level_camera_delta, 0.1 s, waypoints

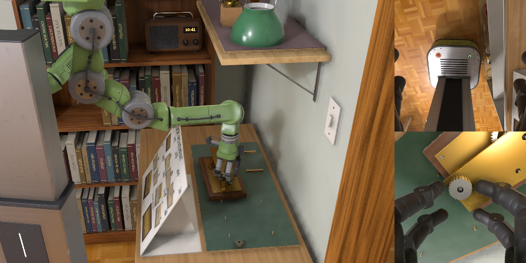R 108 876 1219, 0 100 0, 46 0 89, 31, tips 18 -23 146, 18 23 146, -18 23 146, -18 -23 147. L -399 725 1520, 0 100 0, 99 0 -11, 126, tips 18 74 147, 18 -74 147, -18 -74 147, -18 74 147. Base. Camera 983, 0 50 87, 100 0 0

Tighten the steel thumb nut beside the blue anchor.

R502499512500419500501t500501501i500500500m500499500r500500500 L500500500500500500500 B500500500
